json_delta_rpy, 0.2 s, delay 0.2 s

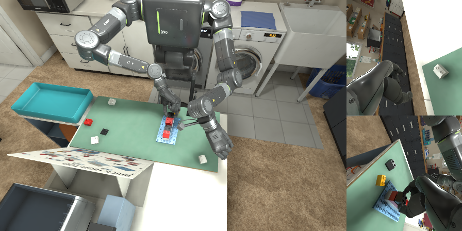R 436 59 78, 58 -6 -81, 9 100 -1, 15, tips 14 25 124, 15 66 125, 6 45 63, -10 43 56, -22 42 51. L 597 307 110, -20 44 -87, -92 -40 0, 31, tips 15 -15 124, 15 -78 125, 6 -43 74, -10 -41 66, -21 -39 60. Base. Camera 930 170 781, -57 -11 -81, -18 98 -1

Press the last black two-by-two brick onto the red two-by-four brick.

{"right": {"position": {"x": 0.1, "y": 0.7, "z": -3.4}, "rotation": {"roll": 0.0, "pitch": 0.1, "yaw": 0.6}, "grip": 0.00, "thumb": {"thumb_x": 2.0, "thumb_y": 6.3, "thumb_z": -2.7}, "index": {"index_x": 0.5, "index_y": -5.3, "index_z": -2.6}}}
